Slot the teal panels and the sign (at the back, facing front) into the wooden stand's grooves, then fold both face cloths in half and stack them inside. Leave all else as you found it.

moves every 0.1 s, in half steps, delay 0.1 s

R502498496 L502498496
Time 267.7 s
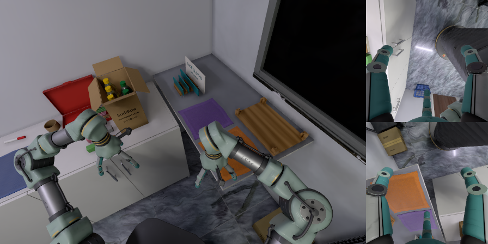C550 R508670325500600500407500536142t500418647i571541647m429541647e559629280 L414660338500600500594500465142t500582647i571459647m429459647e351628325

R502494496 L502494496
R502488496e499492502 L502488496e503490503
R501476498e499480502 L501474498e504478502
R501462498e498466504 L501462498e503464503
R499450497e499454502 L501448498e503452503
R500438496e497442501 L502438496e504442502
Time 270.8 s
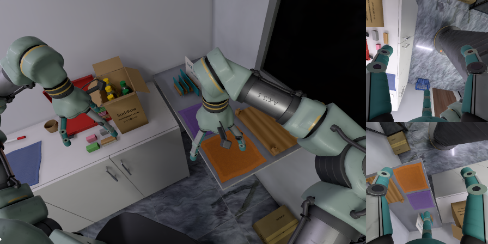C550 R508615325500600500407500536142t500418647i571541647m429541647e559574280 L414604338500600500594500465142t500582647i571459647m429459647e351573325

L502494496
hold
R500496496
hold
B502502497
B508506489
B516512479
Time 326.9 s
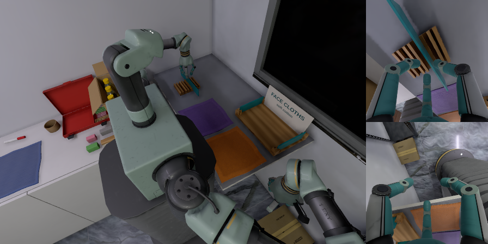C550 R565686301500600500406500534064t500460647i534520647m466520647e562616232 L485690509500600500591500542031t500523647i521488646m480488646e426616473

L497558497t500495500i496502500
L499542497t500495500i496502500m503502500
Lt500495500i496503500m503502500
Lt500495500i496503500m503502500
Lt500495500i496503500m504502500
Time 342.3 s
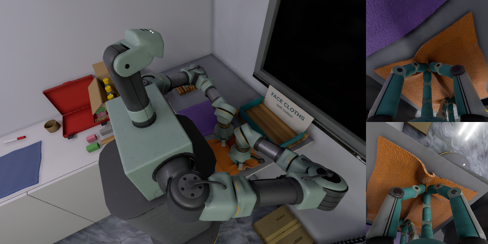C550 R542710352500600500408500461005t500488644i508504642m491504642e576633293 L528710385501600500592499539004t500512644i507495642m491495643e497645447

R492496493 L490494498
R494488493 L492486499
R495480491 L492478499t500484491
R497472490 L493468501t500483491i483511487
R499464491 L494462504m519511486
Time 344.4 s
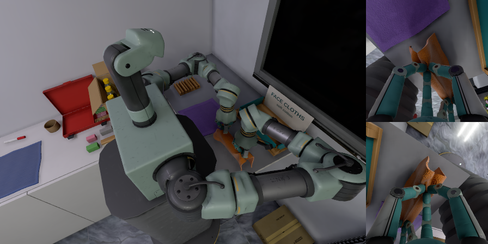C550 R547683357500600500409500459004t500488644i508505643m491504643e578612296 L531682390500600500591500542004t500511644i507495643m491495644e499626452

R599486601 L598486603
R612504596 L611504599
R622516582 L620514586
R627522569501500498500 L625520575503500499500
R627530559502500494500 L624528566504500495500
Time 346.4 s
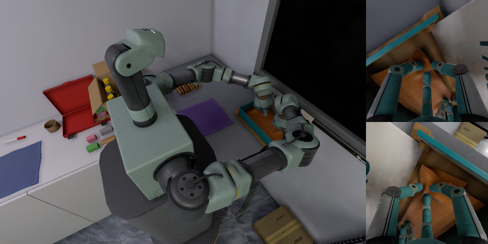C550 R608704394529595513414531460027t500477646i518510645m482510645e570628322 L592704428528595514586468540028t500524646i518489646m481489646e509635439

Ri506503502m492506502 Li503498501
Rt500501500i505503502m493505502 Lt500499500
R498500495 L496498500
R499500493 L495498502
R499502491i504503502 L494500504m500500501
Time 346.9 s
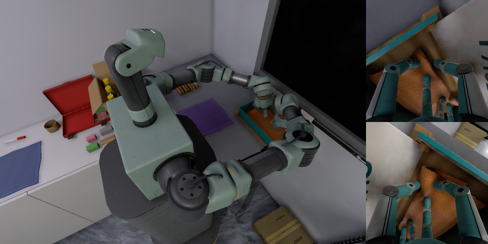C550 R609704394529595513414532460035t500475647i521512646m477513646e570628321 L593704428529595514586468540035t500526646i522487647m478487646e508636440

R499502491m496503502 L493500506m500500501
R500504489m497503502 L495500507
R500504489m499503502 L495500507
R501504487i505502501m500502501 L495500507m502500500
R501506487m501502501 L495502507
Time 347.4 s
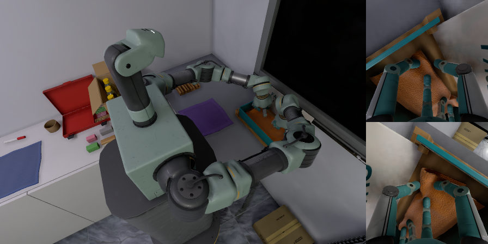C550 R609704393529595513414532460036t500475647i521513646m474513648e570628320 L592704429529595514586468540035t500525647i521487646m476488647e508636440

Rm502502500 Li502500501m503500500
Ri506503502m503503500 Li503500501m503499499
Rm504503500 Lm503499499
Rm505503500 Li504499501m503499499
Rm506503499
Rm507503499
Ri506503502m508503499
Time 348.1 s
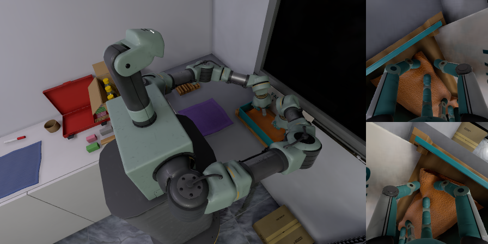C550 R609704392529595513414532460036t500475647i521512646m475513647e571628320 L592704430529595514586468540033t500525647i520488646m478488647e507636441

Li505499501
Rm507502499 Lm503498500
R499498491t500497500i509505502m504504499 L496492498t500503500i508497501m500497500
R496476490i510505502 L493468497i508497501m499496500
R488448487 L483438495t500502500i508497501
R474412489i508504502 L469404492499500502500i505497501m499497500
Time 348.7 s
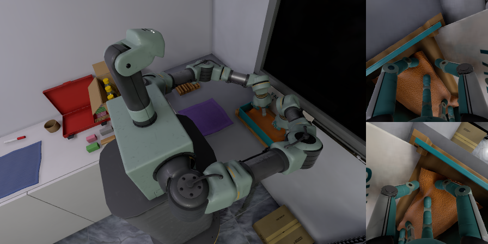C550 R609702392528595513414531460041t500472647i528516648m479516646e571626319 L591701430529595514586468540041t500528647i527486647m477485647e507634442

R455394494499500502500t500495500i507504500m494502500 L445390492498500504500t500506500i504497500m493498500
R420410506498500506500t500488500i506504499m486504501 L408410503497500507500t500512500i506495500m488496500
R389440517496500509500i504503498m486503500 L375444516495500511500i505496499
R368470528495500511500i501501499 L356474525495500513500
R361484534493500512500m496501500 L348490528492500514500
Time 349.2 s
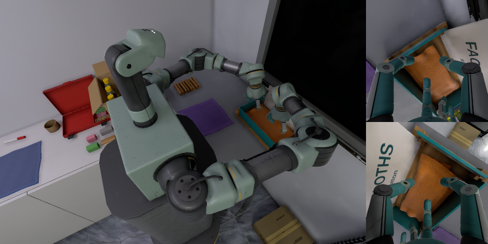C550 R592688394525596511413527460063t500460647i535520647m466520646e573615318 L571686432524596512587473541063t500540647i534480646m466480647e496624455

R356492534492500514500 L345496529491500516500
R356496534492500514500 L343500529491500516500
R354500533494500515500 L344504527493500517500
R355502531494500515500 L344510527493500517500
R355508531494500515500 L345516525493500517500
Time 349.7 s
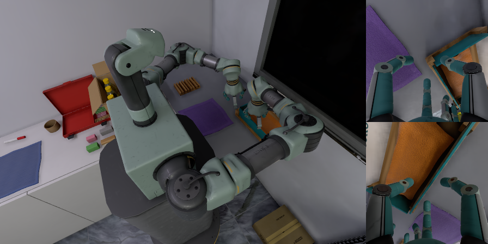C550 R567688401517598507411518459064t500460647i535520647m465520647e568614328 L545687438516598508589483542064t500540647i535480646m465480647e474623467

R357512532495500513500 L347522526493502517500
R359520533495500513500 L349530527492502514500
R360526531495500513500 L349534527492500514500
R360530531494500515500 L353536526494500515500
R360532529495500513500 L361534523494500515500
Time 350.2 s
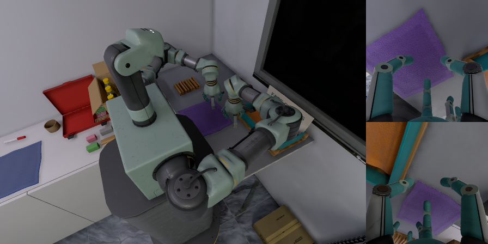C550 R540692407508600503410509458064t500460647i535520647m465520647e560619341 L516693443506600503590493542064t500540647i535480646m465480647e450623473

R364532531495500513500 L382528519495500513500
R374530528495500513500 L410522513
R393524523495500511500 L443512507498500506500
R418518516 L471506503
R449510509498500506500
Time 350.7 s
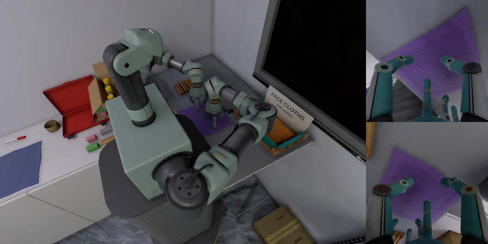C550 R517698413501600500409500458064t500460647i535520647m465520647e549625352 L499698447500600501591499542064t500540647i535480646m465480647e436623473

L496498498
R489500500
hold
R497498497
hold
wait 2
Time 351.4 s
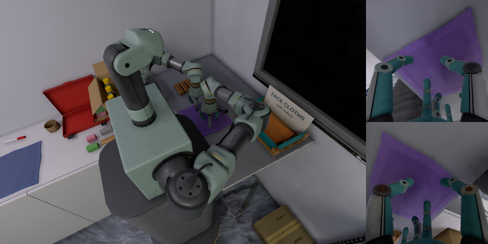C550 R513698414499600499409499458064t500460647i535520647m465520647e547626353 L498698447500600500591500542064t500540647i535480646m465480647e436623473

hold
R500498496 L500496496
R500498494
L500496496
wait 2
R522486489503492499500t500499500i501501500m499500500
R546476482504482500500t500490500i509505500m492505500
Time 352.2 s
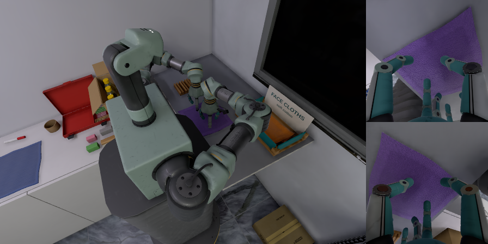C550 R515698413499600500410499457065t500459647i535520647m465520647e547626353 L498698447500600500591500542064t500540647i535480646m465480647e436623473

R576462473507472499500t500482500i516509500m484509500
R596456466506464500500t500476500i521512500m479512500
R608452462506460500500t500475500i523514500m476513500e563468437
R611454461508458501500t500474499i523513499m477513499e564466429
R614458460508458501500e560470427
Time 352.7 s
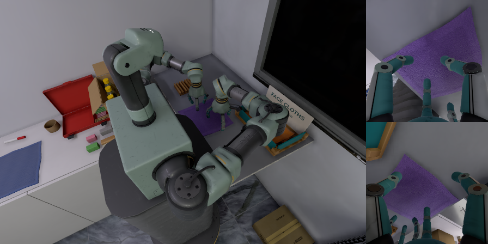C550 R533690407499600504423501436138t500422647i567538647m433538647e559620342 L498698446500600501591500542064t500540647i535480646m465480647e436623473

R615464461508458501500t500492500
R618470460508456501500t500498500
R620474461508456501500
R621484459508456501500
R621492457507456503500
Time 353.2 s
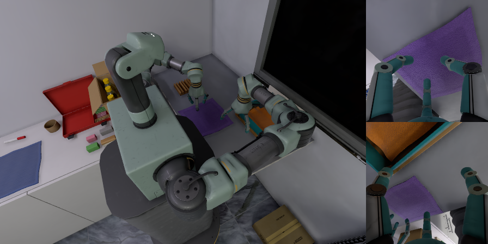C550 R554686401496600508442504419142t500418646i571541646m429541646e568615328 L498698447500600501591500542064t500540647i535480646m465480647e435624473

R621496457507456503500
R621498457508454506500
R621498459508454506500
R618500460508456506500
R603500465507462503500
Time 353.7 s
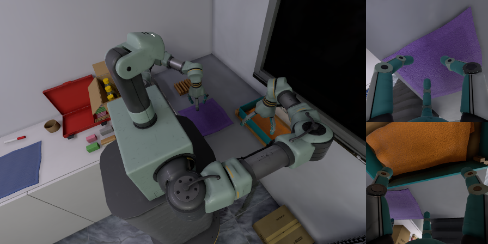C550 R579686393489599511470507405142t500418646i571541646m429541646e573615318 L498698447500600500591500542064t500540647i535480646m465480647e435624473

R584498470506468502500
R554498479
R531498487502488501500
hold
hold
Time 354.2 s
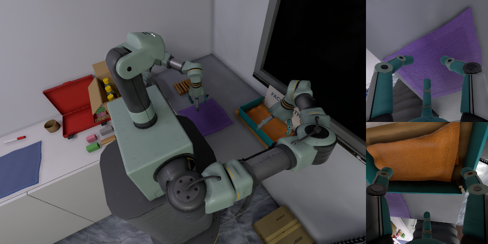C550 R589686390487598511481509402142t500418646i571541646m429541646e573616317 L498698447500600500591500542064t500540647i535480646m465480647e435624473

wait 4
R497496497
R495496496
hold
hold
hold
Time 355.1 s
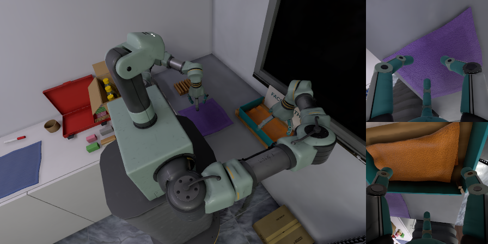C550 R588686390487598511482509402142t500418646i571541646m429541646e573616317 L498698447500600500591500542064t500540647i535480646m465480647e435624473

hold
R498520495 Le509490499
R498544495
R499566493
R499576493
R497568492
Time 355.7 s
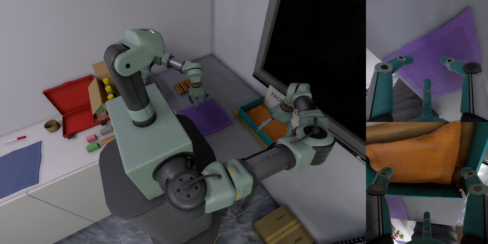C550 R588694390487598511481509402142t500418646i571541646m429541646e573620318 L498698446500600500591500542064t500540647i535480646m465480647e435622473

R498552495
R498534495
R498522495
R498512495
hold
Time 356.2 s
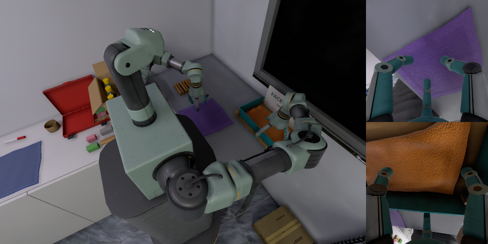C550 R588702389487598511482509402142t500418646i571541646m429541646e572625318 L498698447500600500591500542064t500540647i535480646m465480647e435622473

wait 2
R497500497
R495502496
R490502494
R482500491
R477500486i498501501
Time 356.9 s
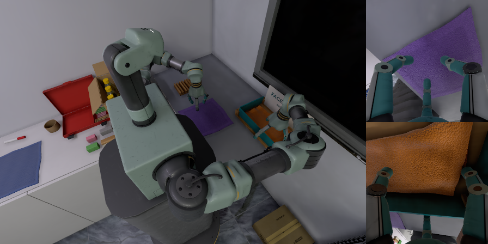C550 R588703389487599511482509402142t500418646i573540646m429541646e572625318 L498698447500600500591500542064t500540647i535480646m465480647e435622473

R474500485
R472500484i496502502
R472500484i495502502
R473498487i497500501
R473496487i499499500
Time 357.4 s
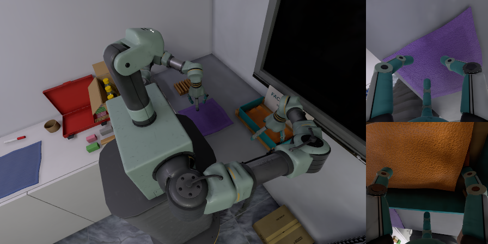C550 R583703387487599511482509402142t500418646i571542647m429541646e573625314 L498698446500600500591500542064t500540647i535480646m465480647e435622473

R472496489
R473496487500500500500
R473498487i501500499
R475498488
R480498490i501500500
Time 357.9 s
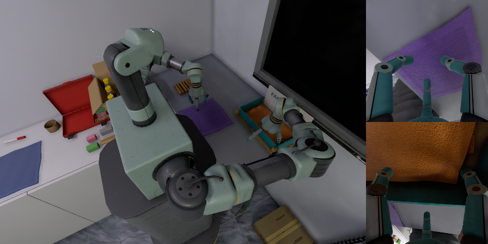C550 R578703385487599511482509402142t500418646i570541647m429541646e574625311 L498698447500600500591500542064t500540647i535480646m465480647e435622473

hold
hold
hold
hold
R506480500
R518466503
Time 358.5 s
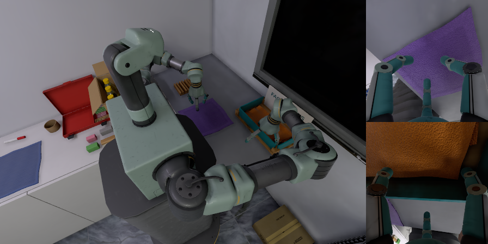C550 R577703385487599511482509402142t500418646i571541647m429541646e574625310 L498698447500600500591500542064t500540647i535480646m465480647e435622473

R538460513
R556468521
R565478527
R561484525
R544490518
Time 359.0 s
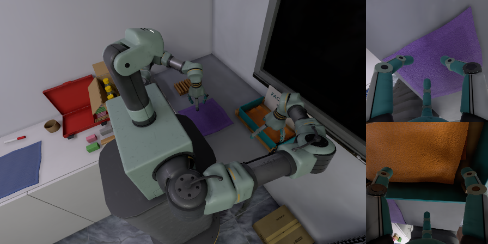C550 R587698389487598511482509402142t500418646i571541647m429541646e573622316 L498698447500600500591500542064t500540647i535480646m465480647e435622473

hold
R510496502
hold
hold
hold
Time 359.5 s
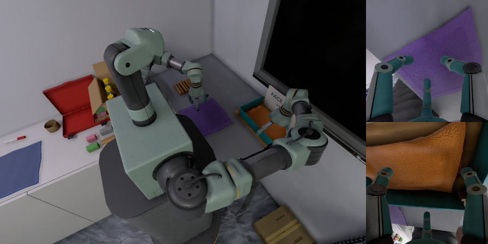C550 R590697390487599511482509402142t500418646i571541647m429541646e572622319 L498698446500600501591500542064t500540647i535480646m465480647e435622473

hold
R492510494
R489524491
R487530488
R491528490
R495520491
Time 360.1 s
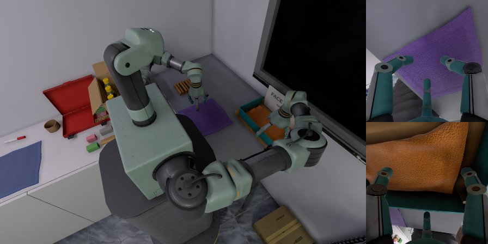C550 R589701389487599511482509402142t500418646i571541647m429541646e572624319 L498698447500600500591500542064t500540647i535480646m465480647e435622473

R496516494
hold
hold
hold
hold
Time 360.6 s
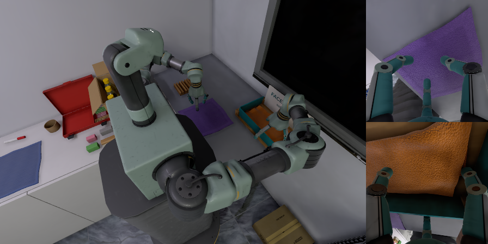C550 R588703389488599511482509402142t500418646i571541647m429541646e571625319 L498698447500600500591500542064t500540647i535480646m465480647e435622473

R498502495
R496502494
R493502495
R492502493i499500500
R490502492
R489502491
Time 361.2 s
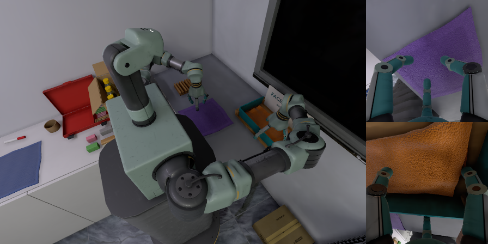C550 R588703389488599511482508402142t500418646i573540646m429541646e572625318 L498698447500600500591500542064t500540647i535480646m465480647e436622473

R487502490
R482500491i496502501
R482500491
R482500491i494503501
Ri493503502
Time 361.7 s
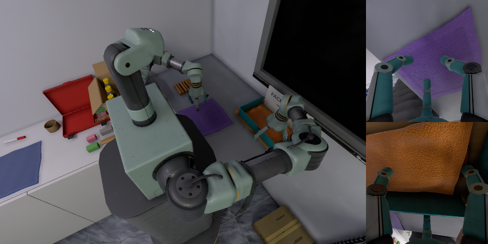C550 R586703388488599511482509402142t500418646i575540645m429541646e572625316 L498698447500600500591500542064t500540647i535480646m465480647e435622473

Ri492503502
hold
Ri492503502
Ri491502503
hold
R493502495
Ri491501503
R492504494
hold
